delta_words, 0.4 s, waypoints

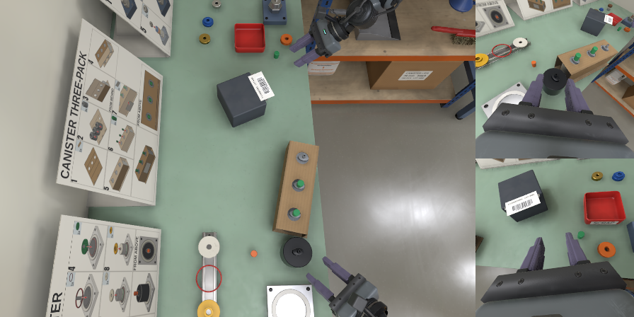R 201 863 624, -72 68 -15, -21 0 98, 43. L 211 818 5, -55 57 61, 74 0 67, 44. Base. Camera 954, 2 95 32, 100 -3 0

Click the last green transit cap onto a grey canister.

R left 18 down 28 away 63 cw 1 L right 0 tipaway 0 B500500500
